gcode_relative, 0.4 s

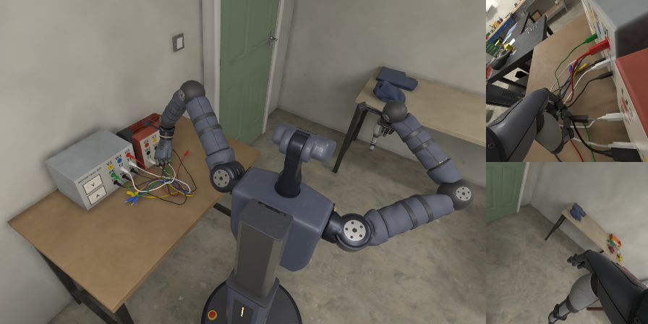R 505 -186 397, 0 0 -100, 100 0 0, 96, tips 15 -12 123, 21 106 124, 4 106 125, -13 107 122, -28 104 102. L 185 653 86, 16 5 -99, 94 29 17, 0, tips 18 -39 106, 20 -52 108, 6 -45 62, -10 -44 55, -22 -43 50. Base. Camera -583 -149 1107, 66 32 -68, 49 -87 7

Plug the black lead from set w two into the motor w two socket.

T2 G91 G1 X2.4 Y27.7 Z-0.2 A0.8 B0.7 C4.2 S0.4
